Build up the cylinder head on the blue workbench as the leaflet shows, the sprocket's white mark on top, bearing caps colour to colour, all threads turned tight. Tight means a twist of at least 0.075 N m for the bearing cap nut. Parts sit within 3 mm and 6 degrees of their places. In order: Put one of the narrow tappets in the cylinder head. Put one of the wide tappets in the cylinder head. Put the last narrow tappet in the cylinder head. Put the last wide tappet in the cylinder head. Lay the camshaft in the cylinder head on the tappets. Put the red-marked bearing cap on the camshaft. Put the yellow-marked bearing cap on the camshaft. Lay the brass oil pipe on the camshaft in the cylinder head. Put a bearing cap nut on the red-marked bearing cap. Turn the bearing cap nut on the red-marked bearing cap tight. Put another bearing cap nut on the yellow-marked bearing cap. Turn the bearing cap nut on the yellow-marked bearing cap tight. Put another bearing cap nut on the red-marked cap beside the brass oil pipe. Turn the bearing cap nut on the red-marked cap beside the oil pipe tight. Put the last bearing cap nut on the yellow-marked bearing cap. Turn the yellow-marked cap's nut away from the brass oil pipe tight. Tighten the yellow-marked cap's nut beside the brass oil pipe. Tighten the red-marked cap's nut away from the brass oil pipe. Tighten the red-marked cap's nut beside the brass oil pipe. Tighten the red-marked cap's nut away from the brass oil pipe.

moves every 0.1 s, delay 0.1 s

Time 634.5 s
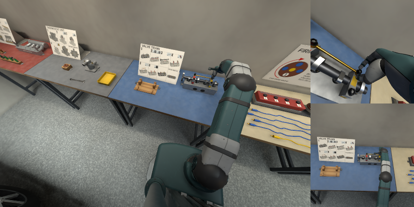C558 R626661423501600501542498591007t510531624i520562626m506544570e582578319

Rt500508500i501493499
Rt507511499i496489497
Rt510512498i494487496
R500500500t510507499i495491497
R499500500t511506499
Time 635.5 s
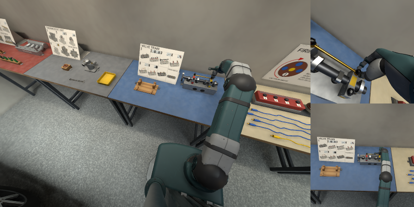C558 R626661423501600502542498591000t507540623i521557626m506544570e582578319

Rt512509497
Ri500488496
Rt509507498i501490497
Rt508499500i500497499
Rt508492502i499504500
Rt508491502i499505500
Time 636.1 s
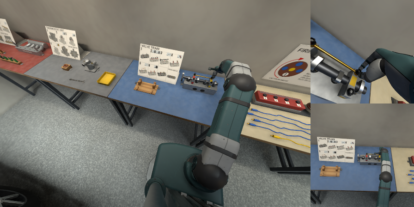C558 R626661423501600502542498591000t508539622i516558626m506544570e582578319

hold
Ri500502500
R502500500t500499500
Ri500501500
Rm500500501
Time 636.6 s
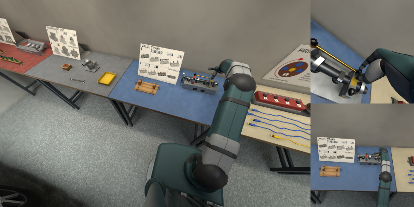C558 R626661423501600501542498591008t515530624i515562626m506544570e582578319

Rm500500502
Rm500500502
Rt500498500i500502499m500500502
R499500500
Ri500502500
Rm500499501
R500501500
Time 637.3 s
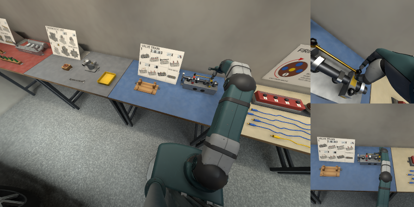C558 R626661423501600501542498591011t515529624i516565625m506544573e582578319

hold
R500501500
hold
R500501500
hold
R500501500
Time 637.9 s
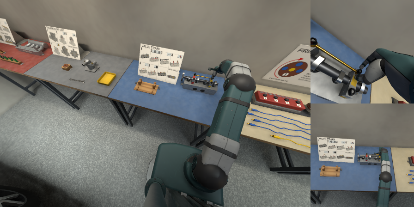C558 R626661423501600501542498591011t515529624i515565626m506543574e582578319

hold
hold
R500501500
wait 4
R500499499
R500498499
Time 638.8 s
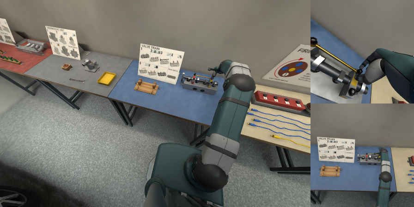C558 R626662423501600501542498591011t515529624i515565626m506543574e582578319

R500497500
hold
R500498500
hold
hold
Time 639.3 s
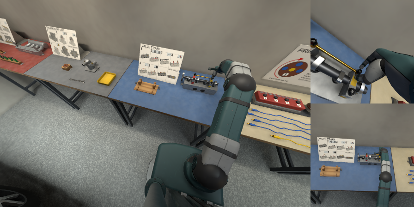C558 R626661423501600501542498591011t515529624i515565626m506543574e582578319

hold
Rt500505500i500494500
hold
Rt500505500i500494500
Rt500504500i501494500
Rt500504500i500499499
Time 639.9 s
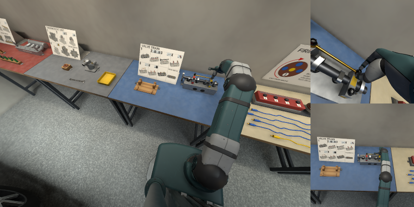C558 R626661423501600501542498591003t515533624i515560626m506543574e582577319

Rt500502499i501495498
Rt500506498i501491497m500500498
Rt501510496i502487496m500500497
Rt501511497i502486496m500500497
Rm500500497
Rm500500497
Rm500500497
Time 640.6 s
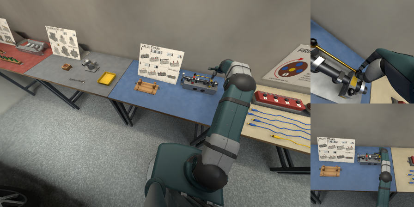C558 R626661423501600502542498591001t515535624i516558626m506544571e582578319

Rm500500497
R500500500
Rm500500497
hold
Rm500500497
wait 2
Rt501505498i501494498
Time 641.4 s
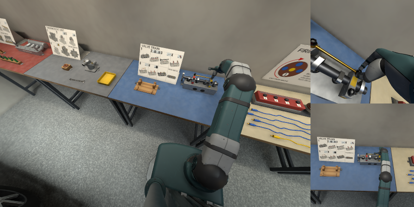C558 R626661423501600501542498591001t515534624i516558626m507544564e582578319

Rt500501500i500499500m500500501
Rt500498500i500502500
Rt500496500i499504500
Rt500493500i499508499m500500502
Rt500495500
Rt501498500i500504500m500498504
Ri501500500m500498505
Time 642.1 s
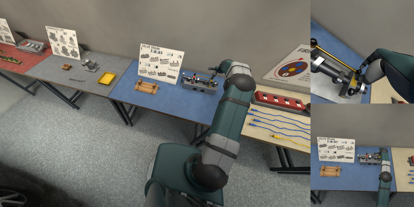C558 R626661423501600501542498591012t514528624i515566625m507544567e582578319

R500496500i500499500
R500491500
R497488500m500500502
R492488499500499500500
R482492499500497500500m500501502
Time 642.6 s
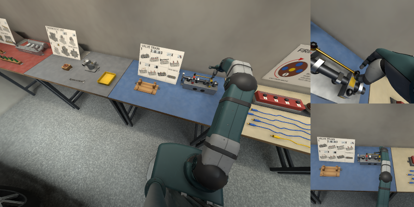C558 R625657423501600502542498591011t515528624i515566625m507542572e582576319

R471496499500496500500
R461499498500494500500
R456500498500494500500m499501501
R453500498500493500500
R452500498500493500500
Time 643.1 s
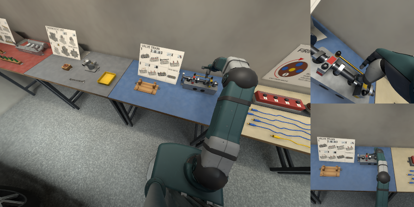C558 R608656422501600502534498594011t515528624i515566625m506543573e575568317

R455500498500493500500
R461500499500494500500
R470502500499496501500
R480507500499498501500
R489511500500499500500
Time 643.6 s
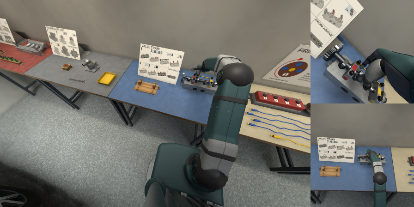C558 R588656421501600502524498597011t515528624i515566625m506543574e567563315

R495512500500499500500
R499511500
R500509500
R500506500
R500504500
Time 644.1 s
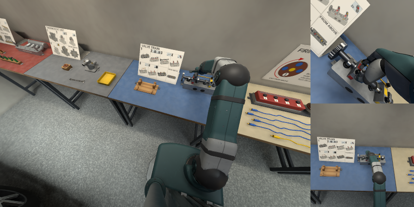C558 R587662421501600502523498597011t515528624i515566625m506543574e566565317

hold
R500501500
hold
Ri500499500
hold
Rt500505500i501495500
hold
Rt500505500i501494500
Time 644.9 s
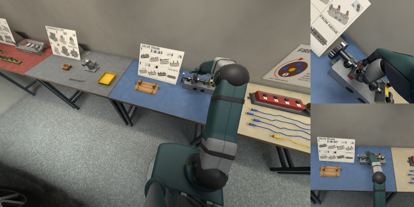C558 R587662421501600502523498597008t515530624i516564626m506543574e566565317

Rt500504500i500496500
Rt500504500i499500500
Rt500504500
Rt500502499i500495499
Rt501506498i502489497m500500498
Rt501510496i502485495m500500497
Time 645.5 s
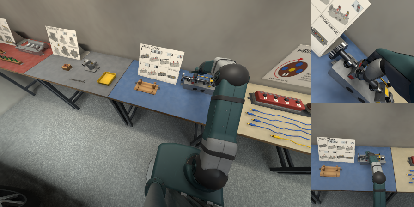C558 R586662421501600502523498597002t515535624i515560626m506543574e566565317

Rt501511496m500500497
Ri502488496m500500497
Rm500500497
Rm500500497
hold
Rm500500497
hold
Rm500500497
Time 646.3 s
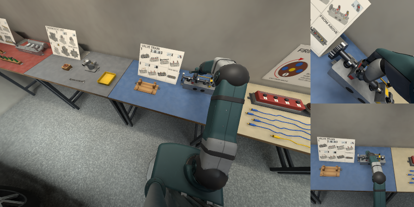C558 R587662421501600502523498597001t515536624i516559625m506544567e566565317

hold
Rm500501497
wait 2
Rt501506498i501494498m500499502
Rt500496500i500504500m500499503
Rt498495500i501505500m500499504
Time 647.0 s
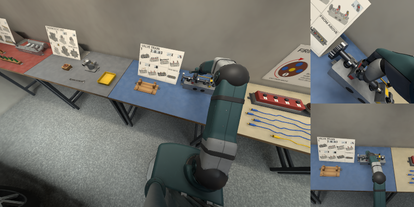C558 R587662421501600502523498597001t515535624i516559625m506544564e566565317

Rt495497500i505503500m500500503
Rt491501500i509499500m500500503
Rt490505500i510496500
Rt493506500i506494500m500500502
Rt500508499i501493499
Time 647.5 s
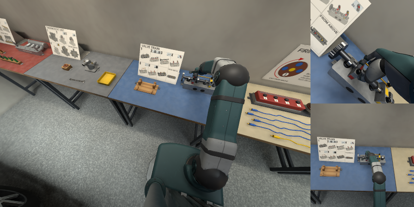C558 R587663421501600502523498597002t505534624i526559625m506544569e566565317

Rt507511499i496489498
Rt510512498i494488496m500500501
Rt510507499i495492497
Rt511507499
Rt512507498
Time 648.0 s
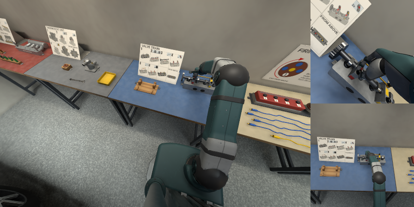C558 R586662421501600502523498597000t505540624i523555625m506544570e566565317

Ri497492497
Rt512509497i496491496m500500501
Rt513510496
Rt509512495i497490496
R505500499
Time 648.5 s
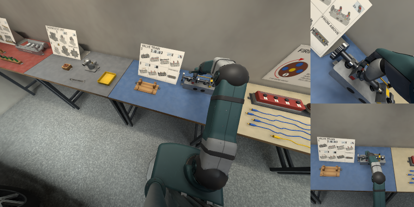C558 R586663421501600502522498597000t512536624i519555625m506544571e566565317

R506500499
Rt497494501i498505501
Rt497490502i498508501
Ri498509500
Rt494495500i502504500
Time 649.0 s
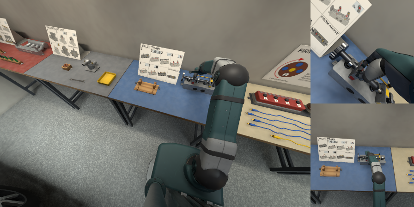C558 R586662421501600502523498597003t518534624i516560626m506544571e566565317

R500501500t490500500i507500500
Rt487504499i510497500
Rt489506500i509495500
R500500500t497507500i504494500
Rt505509499i498491498
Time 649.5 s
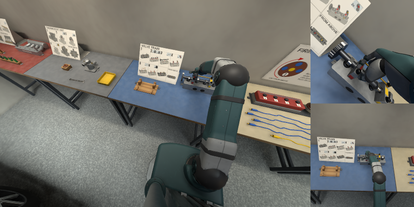C558 R586663421501600502523498597000t503536624i527558625m506544571e566565317

Rt510512498i494488497
Rt511507499i495491497
R501500500
Rt512507499i497492497
Rt512508497i497492496
Rt512509497i496491496
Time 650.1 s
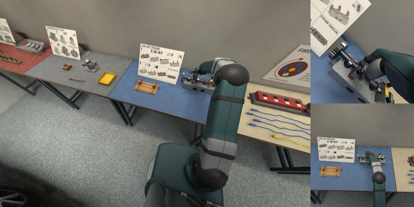C558 R586662421501600502523498597000t506539624i523555625m506544571e566565317

Rt510511496i496491496
Rt507512495
Rt507513495i498491496
R506500499
Rt499509497
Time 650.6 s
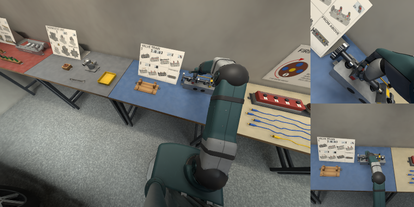C558 R586663421501600502522498597000t518540623i518555625m506544571e566565317

Rt497501499i499497499
Rt497493501i498505501
Rt497490501i497509501
hold
Rt497496500i499504500
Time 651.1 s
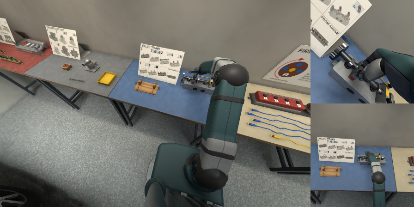C558 R586662421501600502523498597002t519535624i516560625m506544571e566565317

R499501500t498498500
Ri501501500
R499500501t501500500i500499500
Rt500500501i499500500m500500502
Ri499501500
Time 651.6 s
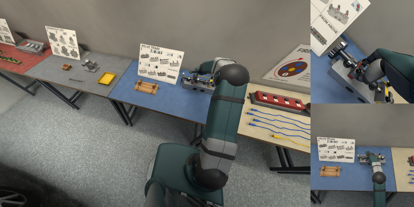C558 R586662421501600502523498597007t516531624i516563625m506544571e566565317

R501500499t499498500i500503500m500500502
R501501499i500504500
Rm500500501
Rt500499500
hold
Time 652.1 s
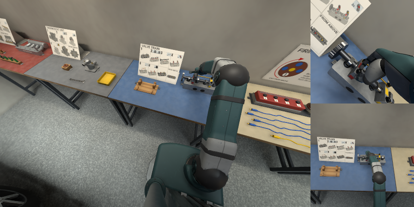C558 R587663421501600502523498597010t515529624i515565625m506544574e566565317

R500502501i499502501
hold
R500500500
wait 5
Rt500504500i500495500
Ri501494500
Rt500504500i501493499
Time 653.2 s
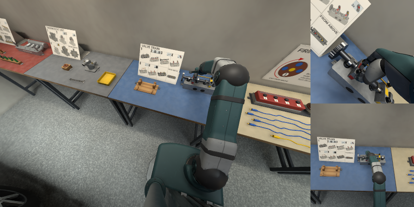C558 R586662421501600502523498597009t515530624i515564626m506544574e566565317

Rt500504500i501493499
Ri500498499
Rt500503500
Rt500501499i501496499
R501501500t500505498i501492498m500500498
Rt501509497i502487497m500500497
R500502500t501510497i502487496m500500497
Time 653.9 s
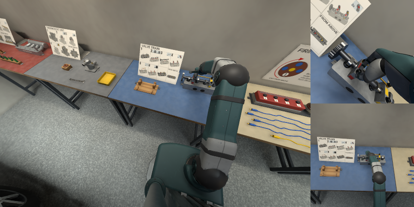C558 R587662421501600502523498597002t515534624i516560625m506544574e566565317

Rm500500497
Rt501510497m500500497
Rm500500497
R500501499m500500497
hold
R500502500m500500497
hold
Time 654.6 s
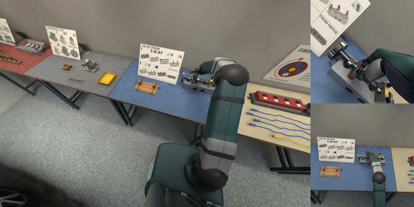C558 R587662421501600502523498597001t515535624i516558625m506544567e566566317

Rm500500497
hold
hold
R500501500m500501498
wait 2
R500500500t501506498i501494498
R500499500t500501500i500499500m500499501
R500493500t500498500i500502500
R500487500t500496500i500504500
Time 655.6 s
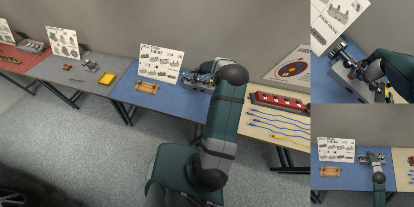C558 R587662421501600502523498597003t515534624i516558625m507545563e566566317

R499482500501500500500t500491500i499510500m500500502
R497482500t500487500i499515500m500500504
R498488501
Rt500494500i500506500m500499507
Rm500500506
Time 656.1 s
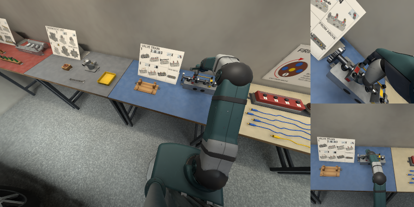C558 R586655421501600503523497597022t515522624i515573625m507544567e565562315

R500500500m500500506
hold
Rt500497501i500505501m499500506
Rt500487502i502515502m499503521
Rt500478501i504524500m498523542
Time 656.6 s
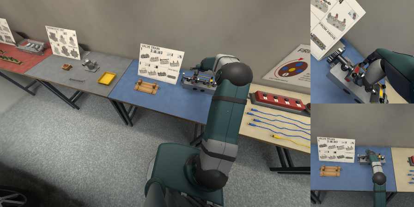C558 R586655421500600502523497597026t515519624i515576626m506543575e565562315

Rt500474498i505523498m498555544
Rt501481497i504516497m499552528
Rm500537509
Rt500496499m500517500
hold
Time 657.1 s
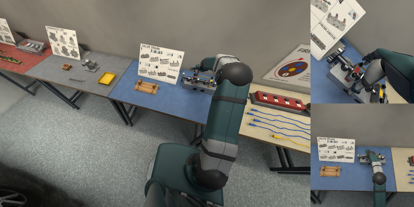C558 R586655421500600502523497597096t515489623i521605625m504598626e565562315

Rt500506501i500497501m500499499
Rt500511501i500488501m500489499
R500501500t500515501i500488501
Rt500513500i500489500m500488500
R499502500t500512500i500491499m500488500
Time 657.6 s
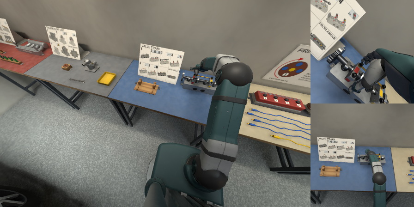C558 R586655421500600502523497597081t515499624i521594626m504596625e565562315

R499502499501500500500t500513500i500490500m500488500
Rt500513500i500489500m500488500
R500501500t500511500i500488500m500488500
Rt500509500i500488500m500488500
R500502500t500499500i500498500m500499500
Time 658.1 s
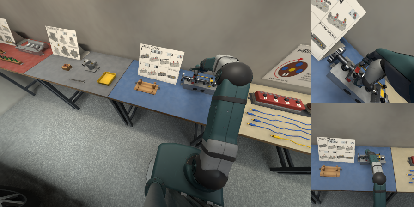C558 R586656421501600503523497597045t515518625i521578626m504577625e565562315

Rt501509498i500493499m500497499
R499502500t500503500i500495500m500496500
Rm500496500
R500501500i500499500m500501500
R500501499t501513497i500491498m500496499
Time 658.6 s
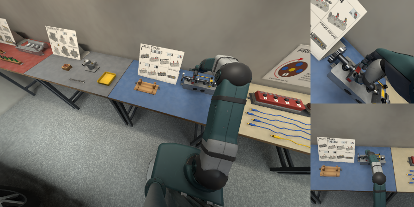C558 R585657421500600503523497597029t516524624i521568625m504569625e565563315

R500502499t500503499i500497499m500499500
R499502500t500510498i500494499m500496500
R499503500t499494501i500505501m500500501
R500505500
R501507500
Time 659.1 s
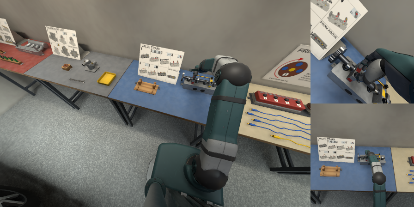C558 R585658421500600503523497597018t516532623i521563624m504567625e565563316

R501507500
R500506500
R500506500
R500505500
R500503500
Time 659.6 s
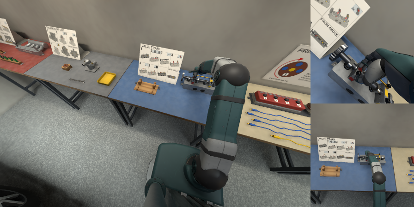C558 R585661421500600503523497597027t515526624i521568625m504568625e565565317

R500502500
hold
R500501500
hold
hold
hold
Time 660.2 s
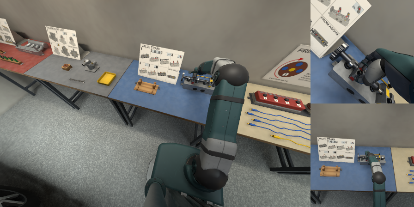C558 R585662421500600503523497597027t515526624i521568625m504568625e565565317

Rt501511501m500492501
Rt501514500m500488497
Rt502516499m500487496
Rt502513497m501486493
Rt502520494m501487493
Rt501525490m501486492
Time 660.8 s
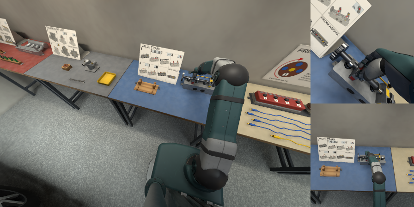C558 R585662421500600503523497597010t518537625i521568625m504558624e565565317

Rt499525490
Rt498526489
Rt497526488
Rt496527487
hold
R500499501501500500500
hold
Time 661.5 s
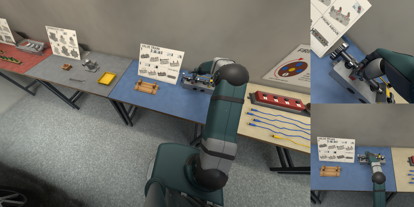C558 R585663421500600503523497597008t518540624i521568625m504558624e565565317

hold
R500493502t495504498m501488494
R500486502t498501499m500496498
R501482503t499497501i500501500m500501500
R502486502t501496501i500504500m500507502
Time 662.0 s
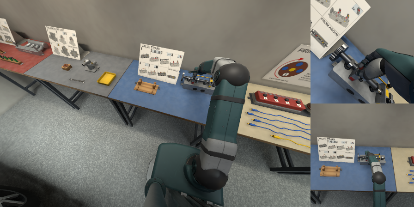C558 R585660421500600504523496597005t518541624i521568625m504555622e565564316

R504493511t500485500i500507500m500511502
R506499520500501500500t498486500i500503500m500508501
R508501525i500498500m500505501
R509501525i500494500m500503501
R506504519
